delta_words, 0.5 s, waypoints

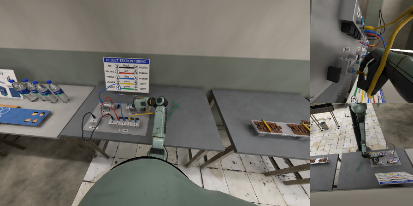R -151 647 599, -39 48 78, -90 -5 -43, 0, tips 20 42 130, 28 65 132, 8 55 75, -13 52 67. Base. Head -15 48. Camera 737, 0 74 67, 100 0 0

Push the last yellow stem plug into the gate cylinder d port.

R right 7 down 3 near 6 cw 3 tipleft 6 open 1t505522487i502478484m500500500r500500500 B500500500
